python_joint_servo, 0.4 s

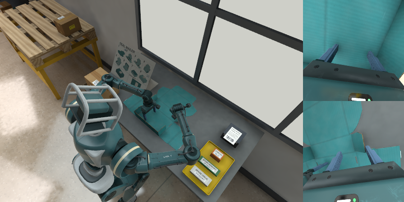R joints 87 41 -89 97 77 -71 61, 545 -145 82, 31 16 -94, -2 -98 -18, 71. L joints 81 25 -91 95 84 -78 -21, 451 40 16, 0 -13 -99, -100 1 0, 89. Torso joints 301. Base. Camera -117 -547 1234, 43 44 -79, 70 -71 -1
right.servo_j([1.512, 0.708, -1.557, 1.685, 1.344, -1.240, 1.058])
right.gripper.move(0.071)
left.servo_j([1.406, 0.439, -1.597, 1.659, 1.463, -1.365, -0.359])
left.gripper.move(0.089)
torso.move(0.301)
base.move(0.000, 0.000, 0.000)

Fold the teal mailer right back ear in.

right.servo_j([1.490, 0.688, -1.514, 1.678, 1.417, -1.134, 1.078])
right.gripper.move(0.042)
left.servo_j([1.388, 0.436, -1.606, 1.644, 1.455, -1.348, -0.367])
left.gripper.move(0.090)
torso.move(0.299)
